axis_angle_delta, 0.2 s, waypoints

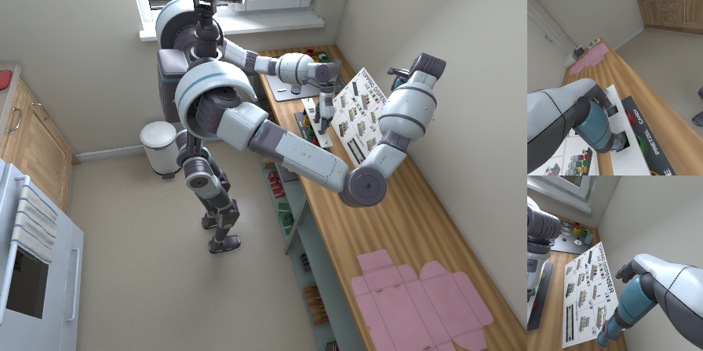R 724 -194 1230, 1 -1 -100, 64 77 0, 119, tips 21 -14 152, 30 130 154, 6 130 155. L 537 -31 961, 0 1 -100, 11 99 1, 28, tips 21 -24 153, 22 -90 155, 9 -55 79. Base. Camera -134 -870 2012, 24 51 -83, 94 -34 7

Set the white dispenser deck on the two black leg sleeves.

right position: 0.0 0.0 0.0; thumb: 0.0 0.0 0.0; index: 0.0 0.0 0.0
left position: 0.0 0.0 0.0; rotation: -0.06 -0.05 -1.00 0.3; gripper: 3.2; thumb: 0.0 0.3 0.0; index: -0.1 -0.3 0.0; middle: 0.0 0.0 0.2
base: 0.0 0.0 0.0
